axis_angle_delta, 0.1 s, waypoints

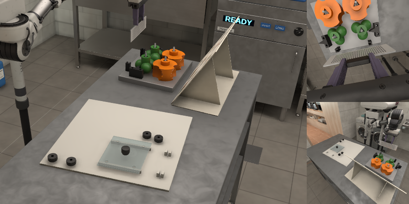R 576 400 1132, 1 4 -100, 0 -100 -4, 49. Base. Camera 1216 -1181 1760, -28 81 -52, 93 36 5

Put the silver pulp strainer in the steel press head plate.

position: -1.6 2.7 -4.4; rotation: -0.30 0.07 0.95 2.1; gripper: 4.0
base: 0.0 0.0 0.0
